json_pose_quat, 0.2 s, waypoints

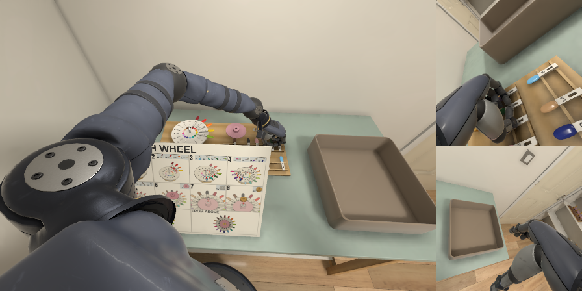R 475 -183 417, 0 0 -100, 100 0 0, 96, tips 15 -12 123, 21 106 124, 4 106 125, -13 107 122, -28 104 102. L 629 224 13, 1 -2 -100, -69 73 -2, 0, tips 18 -36 106, 19 -56 108, 7 -43 72, -10 -40 64, -21 -39 58. Base. Head 43 51. Camera 106 51 645, 46 42 -78, 68 -74 0
{"right": {"position": [0.475, -0.183, 0.417], "rotation": [0.000, -0.708, -0.707, 0.000], "gripper": 0.096, "thumb": [0.015, -0.012, 0.123], "index": [0.021, 0.106, 0.124], "middle": [0.004, 0.106, 0.125], "ring": [-0.013, 0.107, 0.122], "little": [-0.028, 0.104, 0.102]}, "left": {"position": [0.629, 0.224, 0.013], "rotation": [0.003, -0.369, 0.929, -0.010], "gripper": 0.000, "thumb": [0.018, -0.036, 0.106], "index": [0.019, -0.056, 0.108], "middle": [0.007, -0.043, 0.072], "ring": [-0.010, -0.040, 0.064], "little": [-0.021, -0.039, 0.058]}, "base": [0.000, 0.000, 0.000], "head": [0.742, 0.897]}

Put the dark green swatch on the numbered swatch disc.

{"left": {"thumb": [0.018, -0.037, 0.106], "index": [0.019, -0.055, 0.108], "middle": [0.007, -0.043, 0.071], "little": [-0.021, -0.039, 0.057]}, "head": [0.740, 0.896]}
